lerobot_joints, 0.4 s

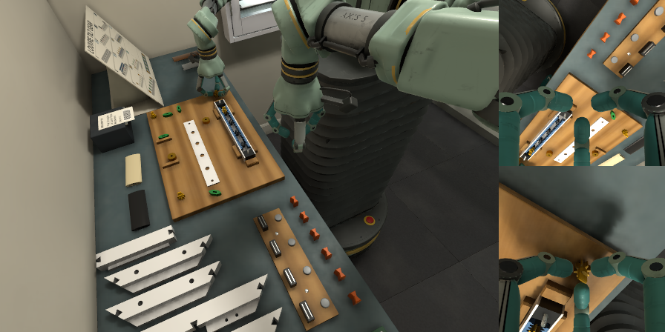R joints 62 61 -79 124 104 -104 -85, 382 -291 791, 0 0 -100, -100 0 0, 24, tips 0 -20 133, 17 9 133, -17 10 133. L joints 114 50 -105 137 132 -97 1, 342 205 970, 0 0 -100, 39 92 0, 24, tips 0 20 132, 17 -10 133, -17 -10 132. Torso joints 323. Base. Camera 558 547 1368, -20 -61 -77, -91 40 -8
{"right_j1.pos": 62.0, "right_j2.pos": 60.8, "right_j3.pos": -78.8, "right_j4.pos": 123.6, "right_j5.pos": 103.8, "right_j6.pos": -104.4, "right_j7.pos": -85.2, "right_grip.pos": 17, "right_thumb_x.pos": 0.0, "right_thumb_y.pos": -19.6, "right_thumb_z.pos": 132.9, "right_index_x.pos": 17.3, "right_index_y.pos": 9.4, "right_index_z.pos": 132.9, "right_middle_x.pos": -17.5, "right_middle_y.pos": 9.9, "right_middle_z.pos": 133.0, "left_j1.pos": 113.7, "left_j2.pos": 49.7, "left_j3.pos": -105.5, "left_j4.pos": 136.7, "left_j5.pos": 132.0, "left_j6.pos": -97.3, "left_j7.pos": 0.7, "left_grip.pos": 17, "left_thumb_x.pos": 0.0, "left_thumb_y.pos": 19.8, "left_thumb_z.pos": 132.3, "left_index_x.pos": 16.9, "left_index_y.pos": -9.9, "left_index_z.pos": 132.6, "left_middle_x.pos": -17.4, "left_middle_y.pos": -9.9, "left_middle_z.pos": 132.1, "t1.pos": 323.3, "forward.pos": 0.0, "left.pos": 0.0, "turn_left.pos": 0.0}

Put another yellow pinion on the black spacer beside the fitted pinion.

{"right_j1.pos": 61.1, "right_j2.pos": 60.9, "right_j3.pos": -78.5, "right_j4.pos": 123.4, "right_j5.pos": 102.6, "right_j6.pos": -103.4, "right_j7.pos": -85.8, "right_grip.pos": 13, "right_thumb_x.pos": 0.0, "right_thumb_y.pos": -15.6, "right_thumb_z.pos": 132.9, "right_index_x.pos": 13.2, "right_index_y.pos": 7.4, "right_index_z.pos": 132.9, "right_middle_x.pos": -13.5, "right_middle_y.pos": 7.9, "right_middle_z.pos": 133.0, "left_j1.pos": 113.7, "left_j2.pos": 49.6, "left_j3.pos": -105.5, "left_j4.pos": 136.7, "left_j5.pos": 132.0, "left_j6.pos": -97.3, "left_j7.pos": 0.7, "left_grip.pos": 17, "left_thumb_x.pos": 0.0, "left_thumb_y.pos": 19.9, "left_thumb_z.pos": 131.5, "left_index_x.pos": 17.2, "left_index_y.pos": -9.9, "left_index_z.pos": 132.9, "left_middle_x.pos": -17.6, "left_middle_y.pos": -9.9, "left_middle_z.pos": 132.2, "t1.pos": 323.3, "forward.pos": 0.0, "left.pos": -0.1, "turn_left.pos": 0.0}
